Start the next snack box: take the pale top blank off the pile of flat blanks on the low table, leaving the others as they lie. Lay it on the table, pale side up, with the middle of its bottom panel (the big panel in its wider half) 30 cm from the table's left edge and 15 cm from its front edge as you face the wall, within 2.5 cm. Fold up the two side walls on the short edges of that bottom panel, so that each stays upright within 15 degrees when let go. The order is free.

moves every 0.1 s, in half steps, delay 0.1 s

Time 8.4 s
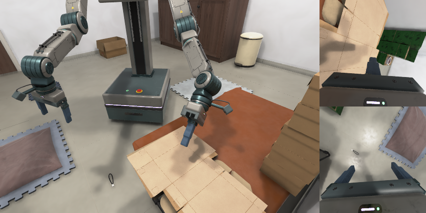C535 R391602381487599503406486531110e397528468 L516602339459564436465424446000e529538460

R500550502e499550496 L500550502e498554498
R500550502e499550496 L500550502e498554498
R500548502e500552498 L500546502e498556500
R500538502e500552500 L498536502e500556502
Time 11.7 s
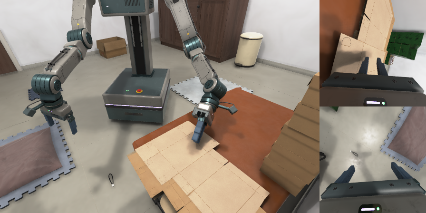C535 R391617381487599503406486531110e397545468 L529611354458556429466417456034e545566483

L581494572467504504500
L565514557475504503500
L545528540484502500500
L516530516
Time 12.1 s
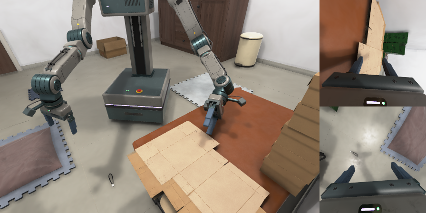C535 R391617381487599503406486531110e397545468 L543611366455541421466410473058e558566498

L492522497
L474510482
L467504477
L470500480
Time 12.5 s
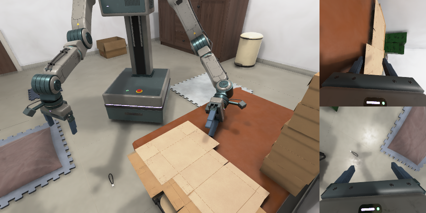C535 R391617381487599503406486531110e397545468 L543615366455539420466409475058e555567496

L478496483
L485496492
L492496497500500500462
L501492504
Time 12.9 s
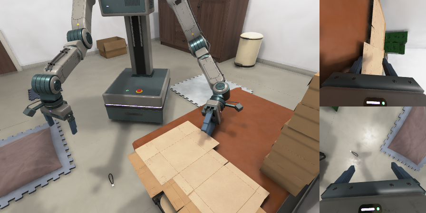C535 R391617381487599503406486531110e397545468 L539615363455539420466409475058e552568494

L507488507
L509488507
L505492505500500500463
hold
